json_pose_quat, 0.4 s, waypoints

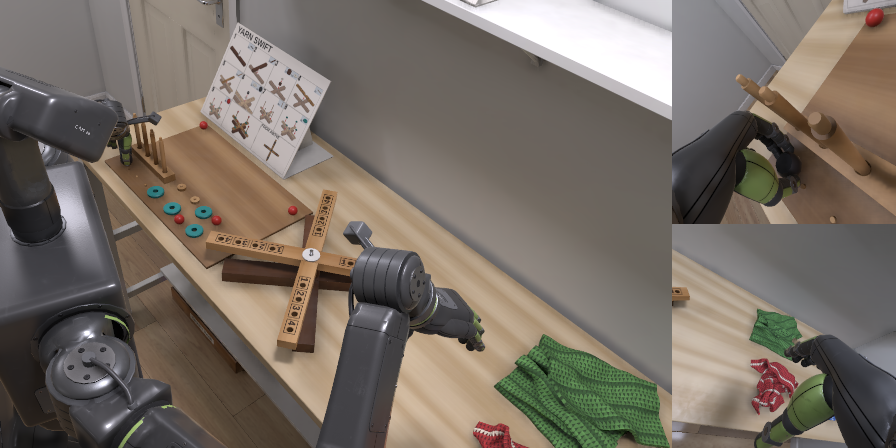R 458 -314 367, 0 0 -100, 100 0 0, 96, tips 15 -12 123, 21 106 124, 4 106 125, -13 107 122, -28 104 102. L 227 720 30, -1 0 -100, -15 -99 0, 26, tips 15 -26 124, 24 -66 126, 6 -67 125, -9 -40 59, -21 -40 53. Base. Camera 74 -659 1023, 39 63 -67, 89 -45 9
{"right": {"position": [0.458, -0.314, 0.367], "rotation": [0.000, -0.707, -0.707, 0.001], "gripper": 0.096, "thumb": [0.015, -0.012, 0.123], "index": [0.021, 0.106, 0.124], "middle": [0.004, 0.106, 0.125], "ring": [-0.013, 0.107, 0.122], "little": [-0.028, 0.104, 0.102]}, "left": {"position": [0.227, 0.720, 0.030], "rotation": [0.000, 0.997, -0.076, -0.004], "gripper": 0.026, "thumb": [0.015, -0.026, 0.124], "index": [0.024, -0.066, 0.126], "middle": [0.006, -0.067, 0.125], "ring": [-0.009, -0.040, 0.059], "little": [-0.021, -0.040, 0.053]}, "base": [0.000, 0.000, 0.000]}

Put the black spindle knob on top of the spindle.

{"right": {"position": [0.458, -0.315, 0.367]}, "left": {"position": [0.228, 0.719, 0.030], "rotation": [0.000, 0.997, -0.081, -0.004], "gripper": 0.011, "thumb": [0.017, -0.046, 0.118], "index": [0.022, -0.054, 0.123], "middle": [0.006, -0.057, 0.122], "ring": [-0.010, -0.042, 0.057], "little": [-0.021, -0.041, 0.051]}}
